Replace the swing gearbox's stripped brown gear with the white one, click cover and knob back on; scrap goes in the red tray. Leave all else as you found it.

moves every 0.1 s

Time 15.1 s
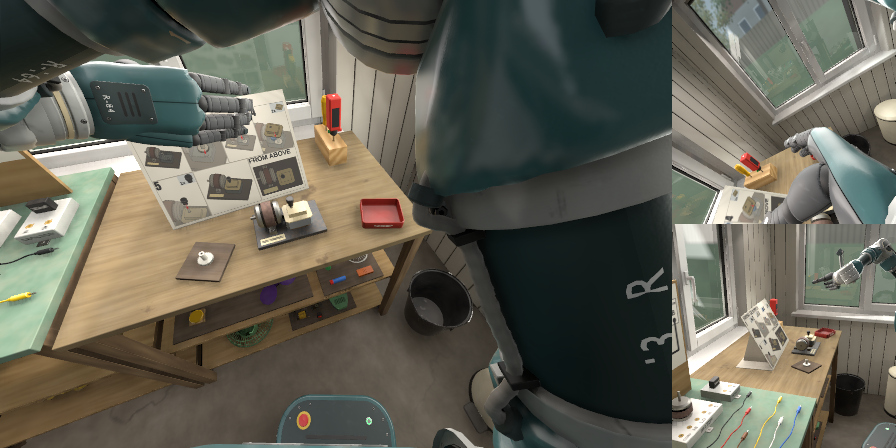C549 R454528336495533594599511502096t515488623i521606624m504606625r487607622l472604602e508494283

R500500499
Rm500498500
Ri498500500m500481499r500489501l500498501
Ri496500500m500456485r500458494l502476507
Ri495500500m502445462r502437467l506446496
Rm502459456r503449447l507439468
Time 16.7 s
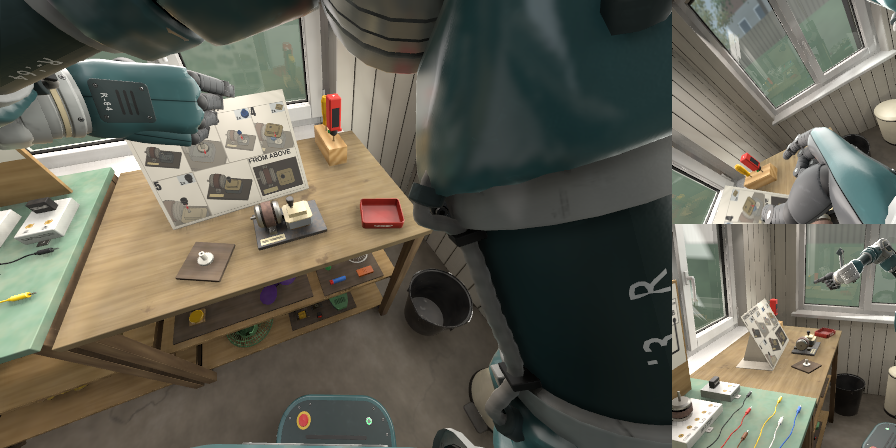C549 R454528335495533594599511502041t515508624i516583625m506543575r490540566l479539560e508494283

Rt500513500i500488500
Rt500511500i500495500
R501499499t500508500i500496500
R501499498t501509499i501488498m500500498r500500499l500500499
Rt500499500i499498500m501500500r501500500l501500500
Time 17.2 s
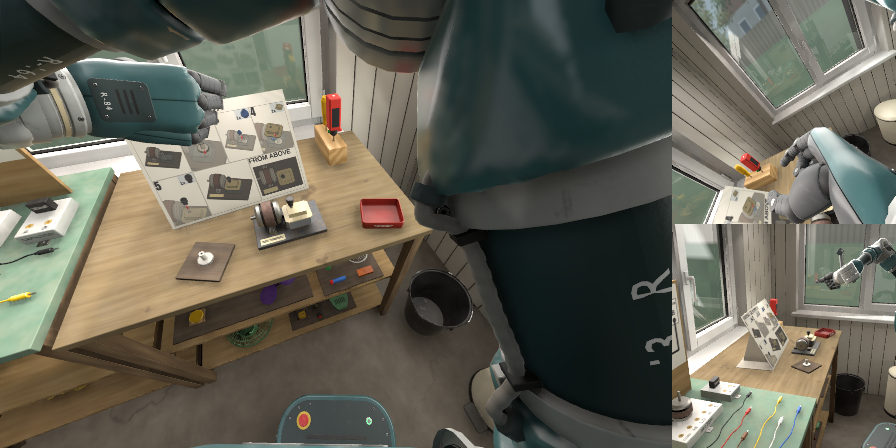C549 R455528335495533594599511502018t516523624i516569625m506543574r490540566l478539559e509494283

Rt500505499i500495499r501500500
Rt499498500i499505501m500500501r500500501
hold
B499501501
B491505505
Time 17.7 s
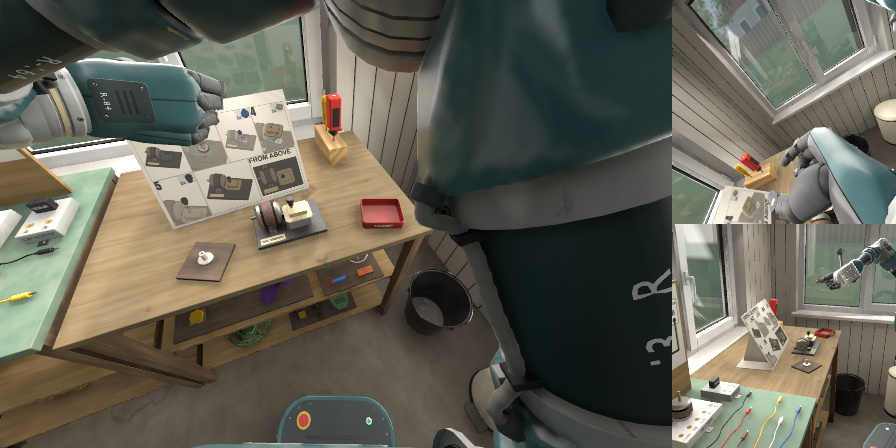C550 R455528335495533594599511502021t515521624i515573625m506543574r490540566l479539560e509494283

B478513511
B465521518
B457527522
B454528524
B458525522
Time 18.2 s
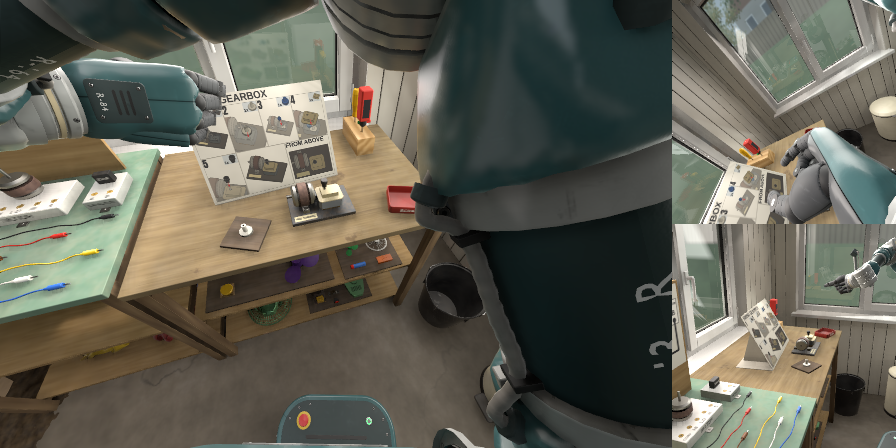C549 R454528335495533594599511502022t515521624i515573625m506543574r490540566l479539560e511494285

B467519517
B480512510
hold
hold
hold
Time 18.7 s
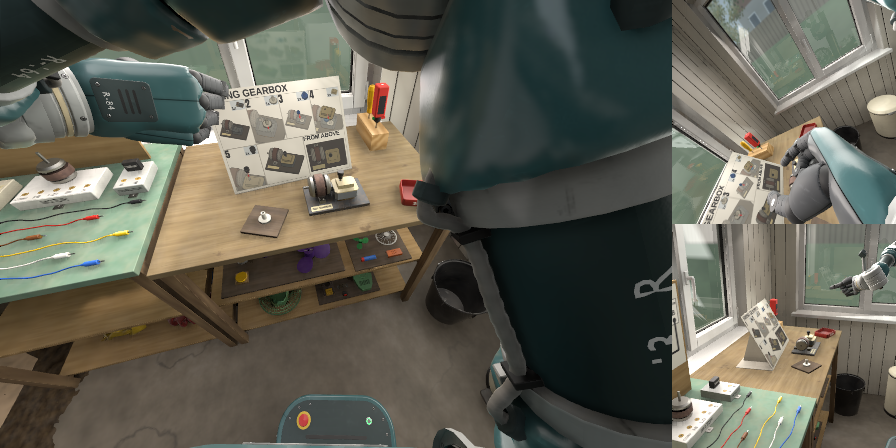C549 R455528336495533594599511502022t515521624i515573625m506543574r490540566l479539560e509494283

hold
hold
hold
hold
hold
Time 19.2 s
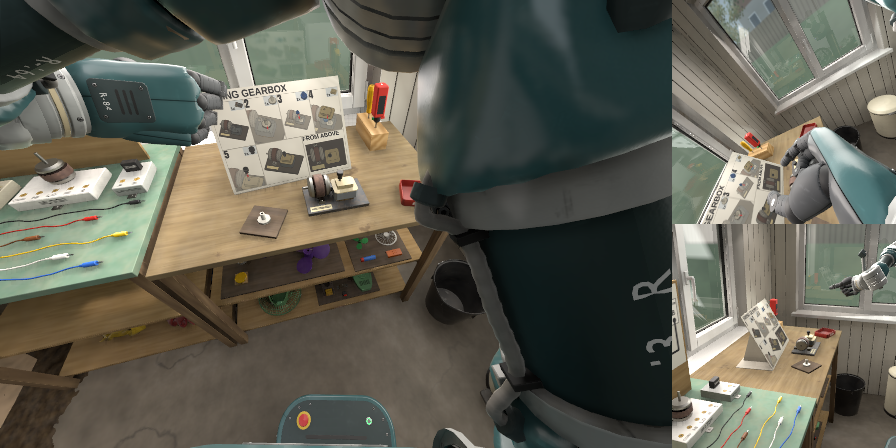C549 R455528335495533594599511502022t515521624i515573625m506543574r490540566l479539560e509494283

hold
R500501499
R499504499497499501500
R498509500494498503500
R497514500491497505500e506502506
R494519499488495507500e507502506
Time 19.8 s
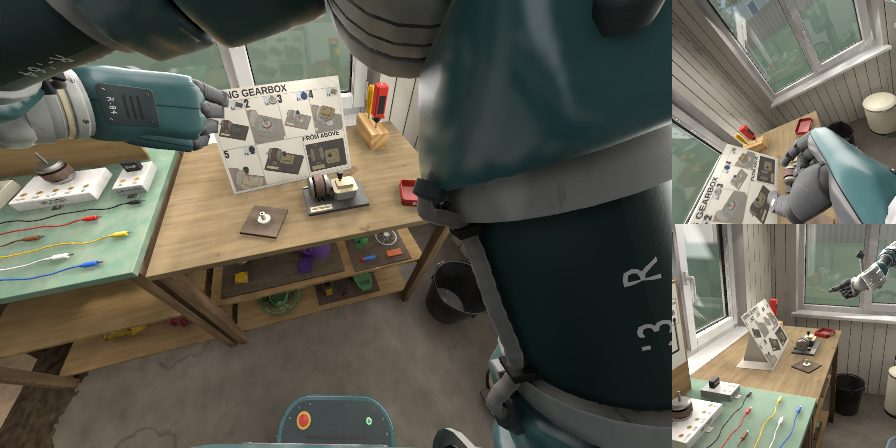C549 R453532335491541591599515503022t515521624i515573625m506543574r490540566l479539560e510495285

R492524497484494510500e509504510
R489528495480494512500e511507513
R486530492478493514500e512508515
R482531487475492517500e515510517
R478530482473492520500e517512518
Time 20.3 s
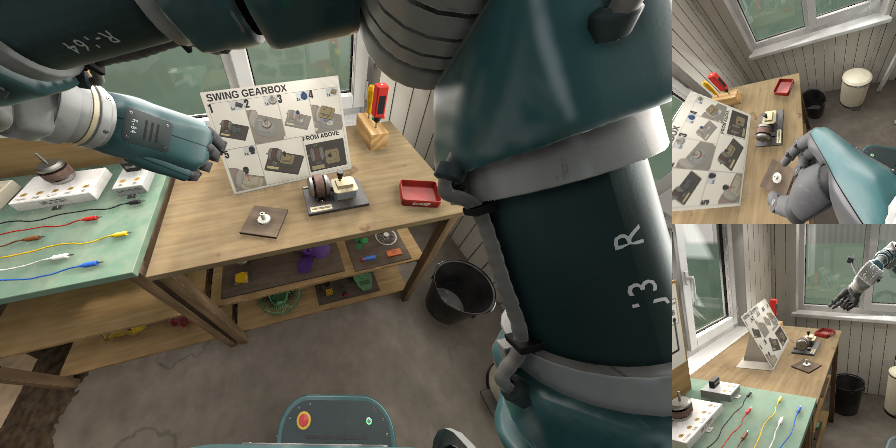C549 R445548332467565568591541505022t515521624i515573625m506543574r490540566l479539560e516499292

R475526477471492523500e519514519
R471519472469493527500e521516521
R469509468467495530500e523519522
R467496467466496533500e525522522
R467483470465499536500e526525521
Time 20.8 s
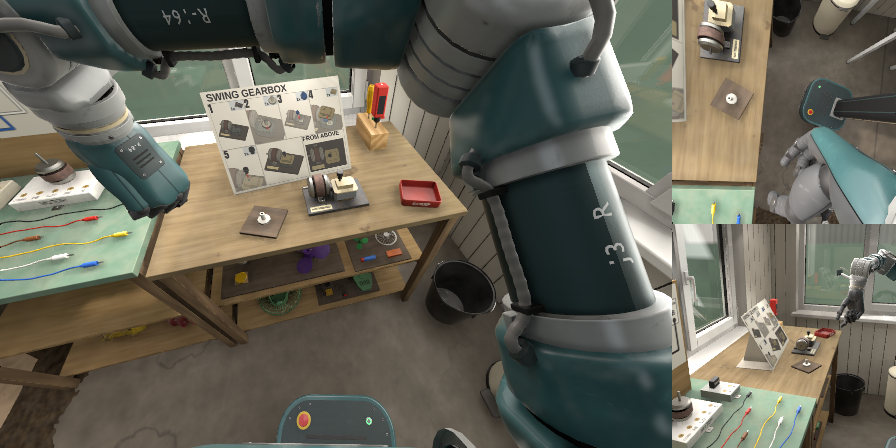C550 R427556315426563523560577479022t515521624i515573625m506543574r490540566l479539560e526507302

R470468477465502538500e528528521
R475454487464506540500e530530520
R482443501463510541500e530534519
R491436518462514540500e530537517
R503434537462518539500e530539515
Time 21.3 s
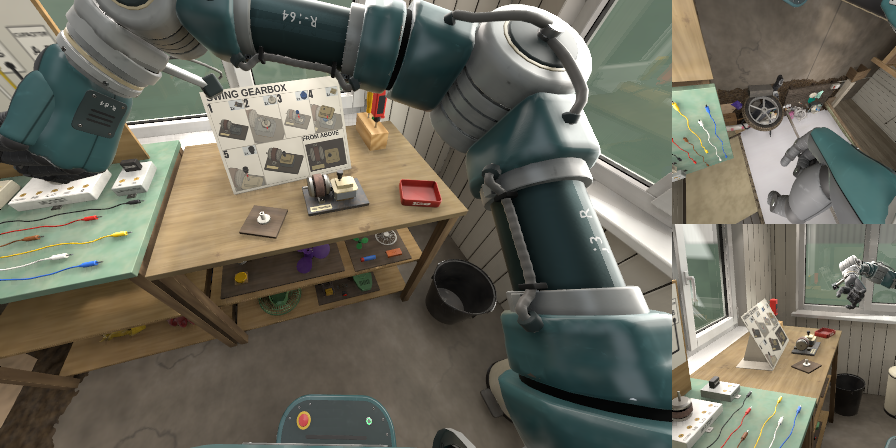C550 R415528312401506513494564424022t515521624i515573625m506543574r490540566l479539560e541522311

R517438556461522538500e532540512
R526447570458525534500e526543510
R526460575453525529500e514541508
R523474575448522526500e505539506
R525490576445520525500
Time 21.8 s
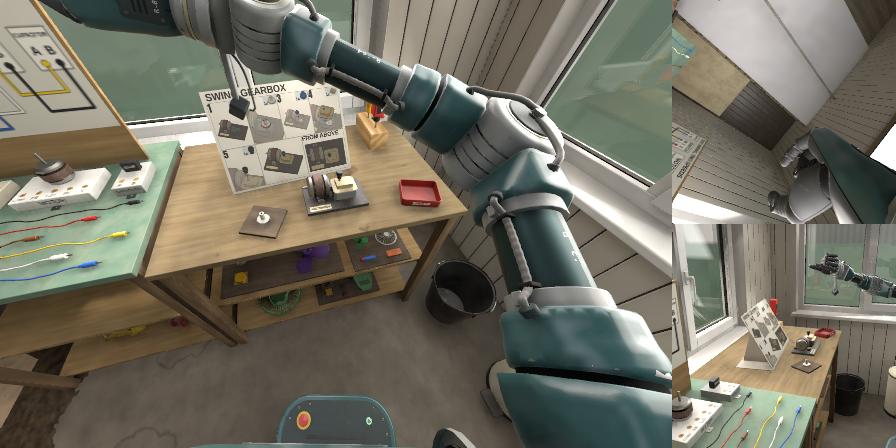C550 R427502350424483563443473423022t515521624i515573625m506543574r490540566l479539560e551541315

R530507577443519523500
R534525574443518522500
R536540567443517520500e496537501
R537550558449518515500
R541552548461521506500e501526498
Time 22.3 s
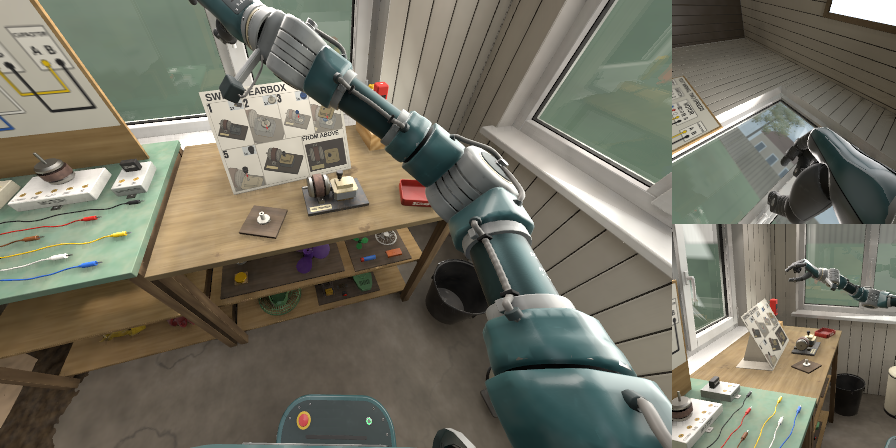C550 R448519389446536576454411509022t515521624i515573625m506543574r490540566l479539560e551559316

R544551537470522499500e503520498
R545552528474520495500e504517498
R544553520474517494500e504515498
R541552512474515493500e505513497
R538550504476513493500e506511497
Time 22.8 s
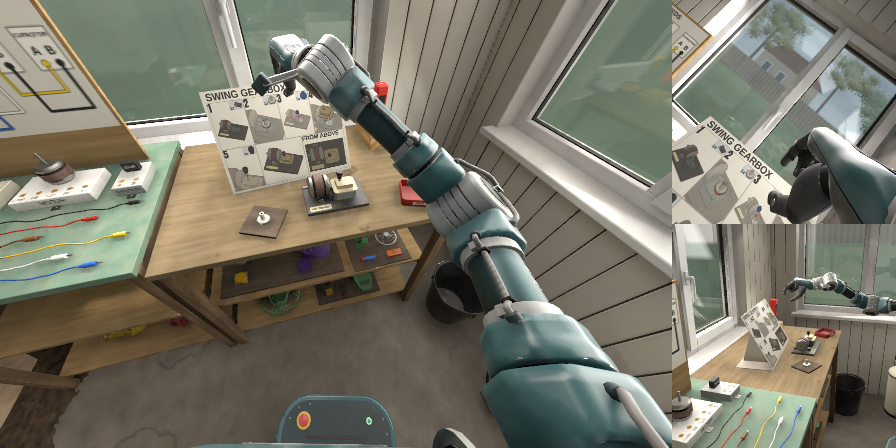C550 R473549403474575561463434566022t515521624i515573625m506543574r490540566l479539560e554568315

R535546498477511493500e505510497
R532543493478510493500e504510497
R529538490479508493500e504508497
R526534488481506494500e503507498
R522529487483505495500e502507498
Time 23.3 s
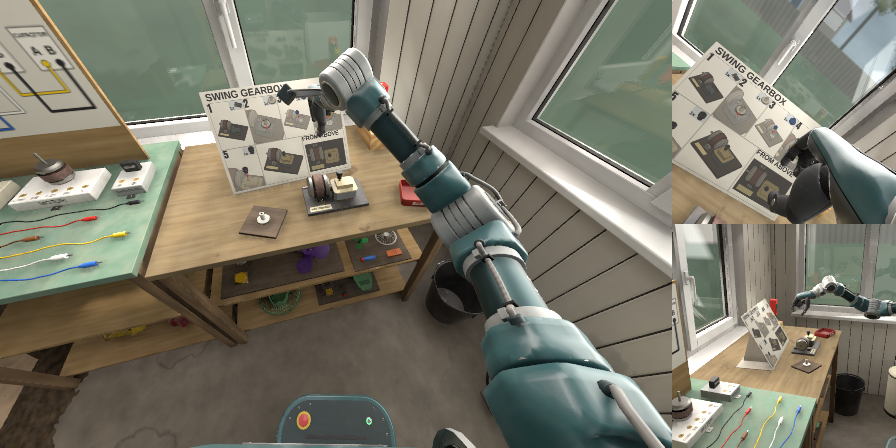C550 R491573398491595529471470591022t515521624i515573625m506543574r490540566l479539560e557574313

R519525486485504495500e502506498
R516520487487503496500e502505498
R513515488489503497500e500504499
R510511490492502497500
R506508492494501498500
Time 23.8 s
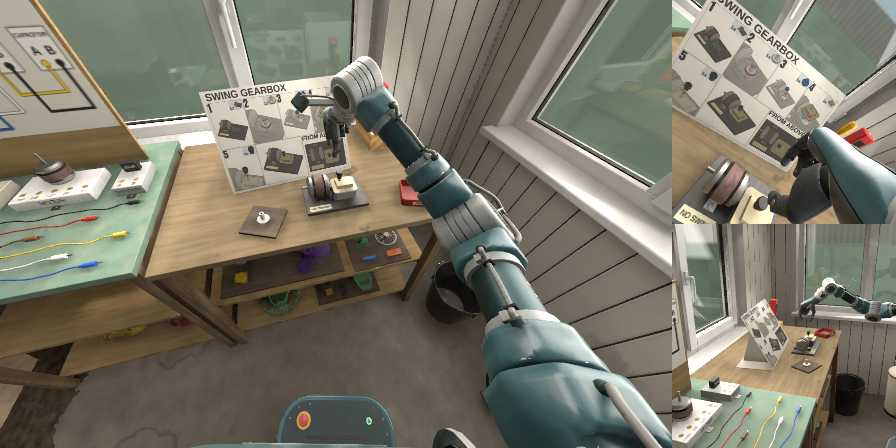C550 R500584391498600507475493597022t515521624i515573625m506543574r490540566l479539560e559577312

R503505495496500499500
R501502497498500499500
hold
hold
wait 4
R498499500
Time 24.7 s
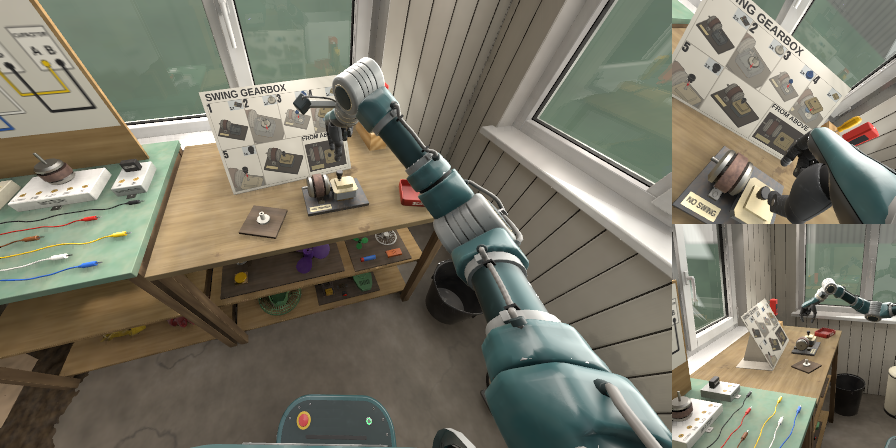C550 R501585390499600503475497597022t515521624i515573625m506543574r490540566l479539560e559577312

hold
hold
hold
R503507498
R506516498500501500500
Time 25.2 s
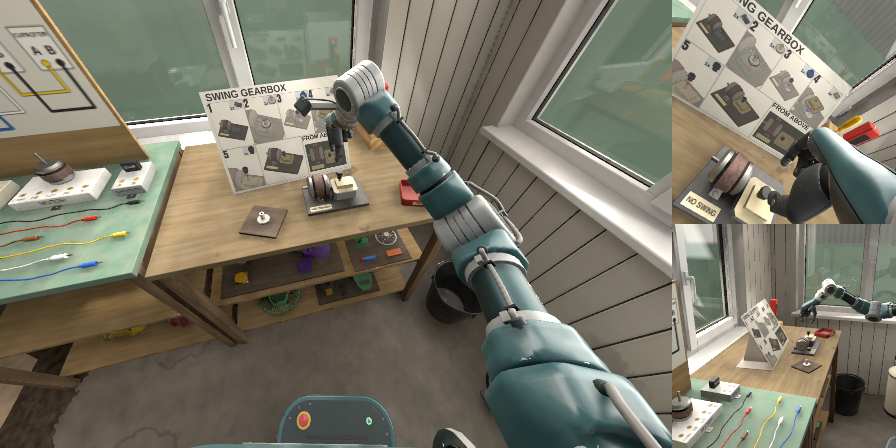C550 R502588390499600503475497597022t515521624i515573625m506543574r490540566l479539560e559577312

R508523498
R507525497
R504523498
R501519499
R499514499
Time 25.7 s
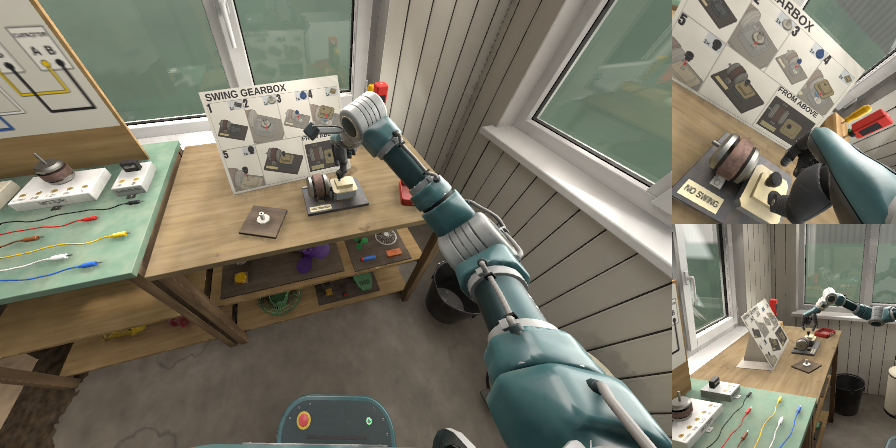C550 R505600389499600503476497597022t515521624i515573625m506543574r490540566l479539560e563585308

R499510499
R499505499
hold
hold
R499500499t500502500i500497500
R499501500t500504500i500495500
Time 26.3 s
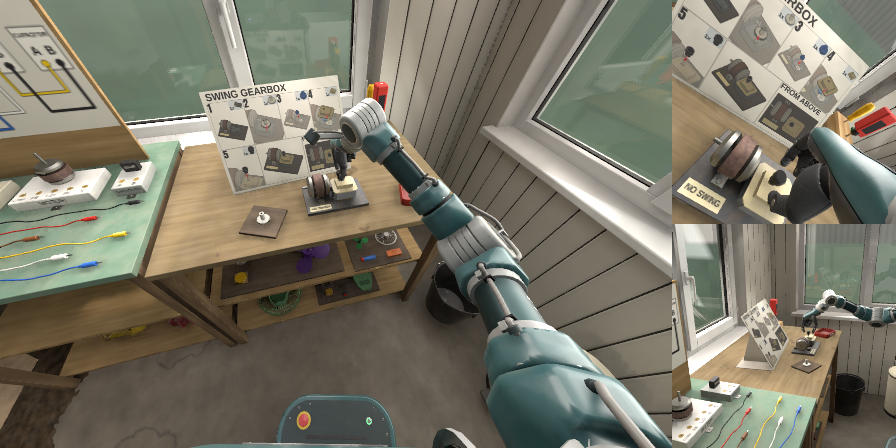C550 R505602389499600503476497597020t515522624i515572625m506543574r490540566l479539560e563586308

hold
R499500499t500504501i500495500
Ri500495500
Rt500503500i500495500
Rt500505500i500495500
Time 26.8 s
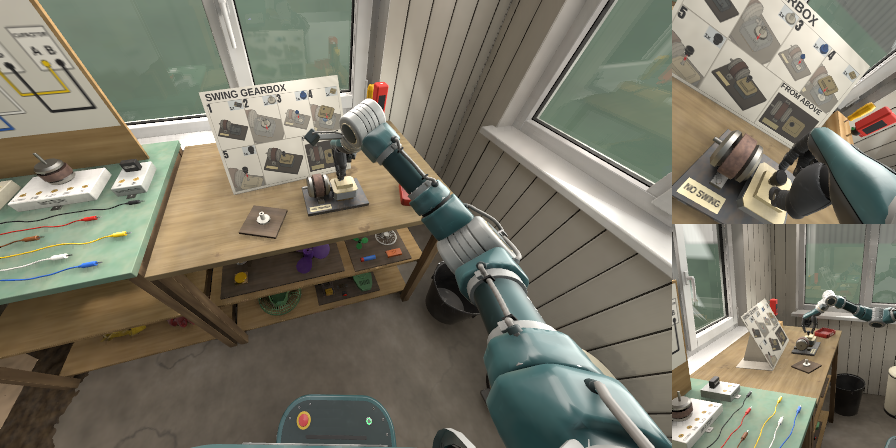C550 R505602390499600503476497597011t515527625i516564626m506543574r490540566l479539560e563586307

Rt500506500i500495500
Ri500494500
Rt500501499i500498499
Rt501515495i502484494m500500498r500500498l500500499
Rt503529488i505472487m500500497r500500497l500500497
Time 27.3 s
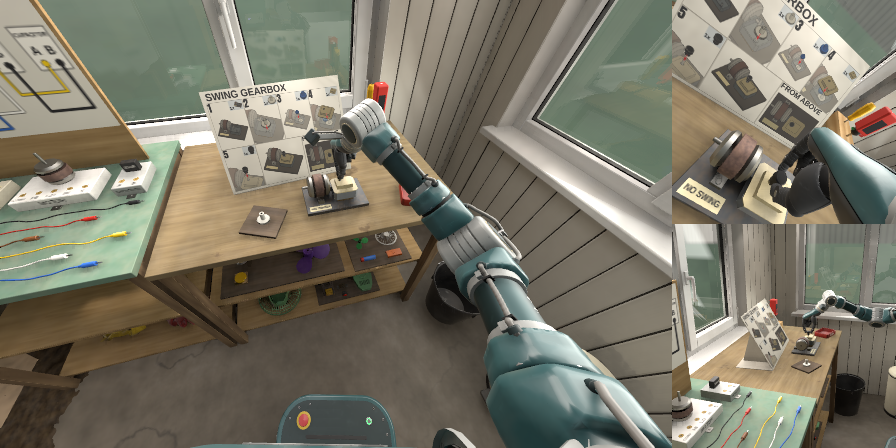C550 R505602390499600503476497597006t515531624i515561625m506544574r490540566l479539559e563586307

Rt505538482i508464480
Rm500500497r500500497l501500497
Ri507464480m500500497r500500497l501501497
Rt504530487i506470485m500500497r500500497
Rt502522492i504477491m500500497r500500497l500500498
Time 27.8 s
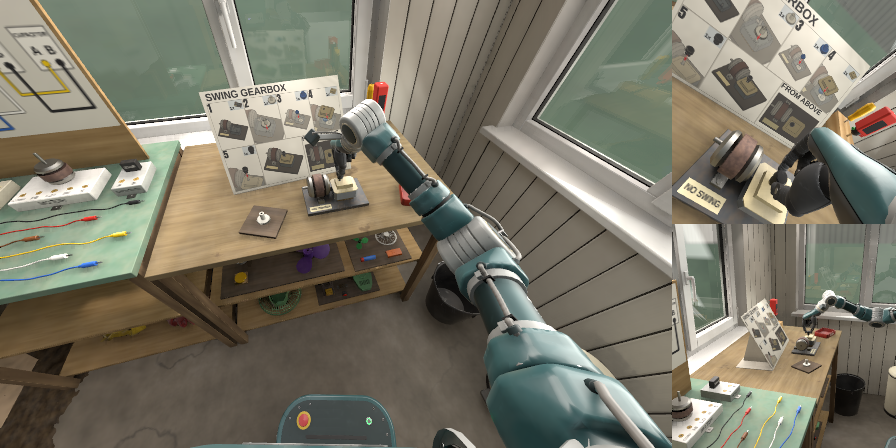C550 R505602390499600503476497597005t515532624i516560625m506544569r490540561l479540555e563586307

Rt501517495i503482494m500500497r500500497l500500498
Rm500500497l500500498
Ri503482493m500500497r500501497l500501498
hold
Rt502518494m500500497l500501499
Rm500501498r499501499l500501499
hold
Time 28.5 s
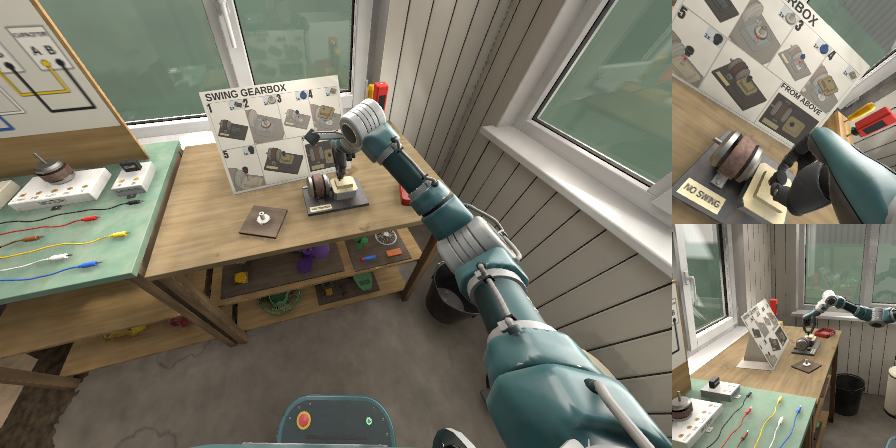C550 R505602390499600503476497597006t515532624i516561625m506545563r490541556l478541551e563586307

hold
Rr500502500
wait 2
Rt501509497i501491497
Rt500499500i500499500r500499500
Ri500501500
Rt500499500i500501500
Rt500498500i500502500
Rt500497500i500502500
Rt500492500i500509500m500498503r500498502l500500502
Rm500497505r500499506l500499503
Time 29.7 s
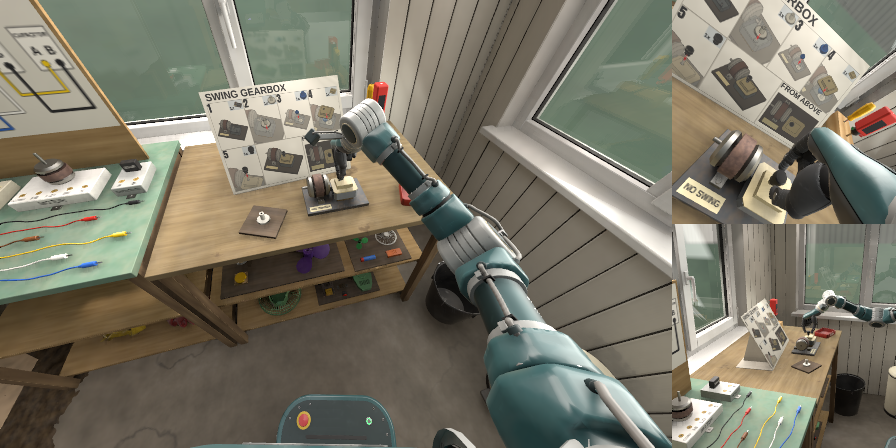C550 R505602390499600503476497597014t515526625i516566626m506544564r490541557l478542551e563586307

Rm500500507r500499506l501498506
Rm500500506
Rm500501506r500500502l500500503
Rr500500502l500500502
Rr500500502l500500502
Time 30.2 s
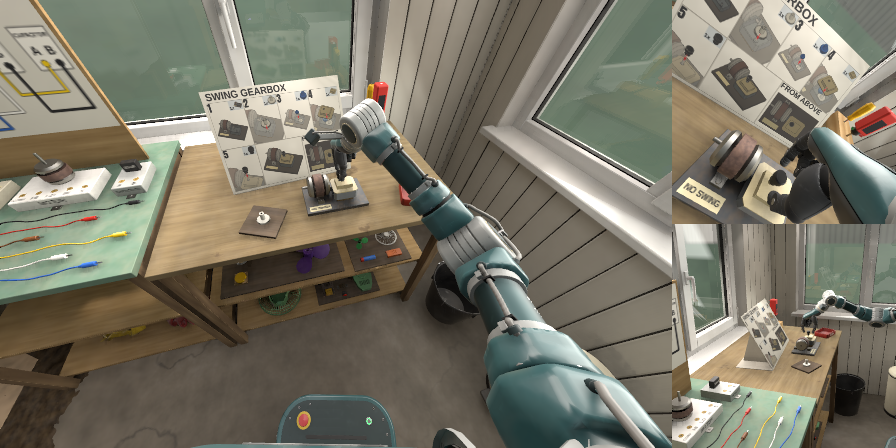C550 R505602390499600503476497597021t515521624i516572626m507543573r490540564l478540558e563586308

Rr500500502
R499499499r500500502
R499498499l500499501
hold
R500498499
hold
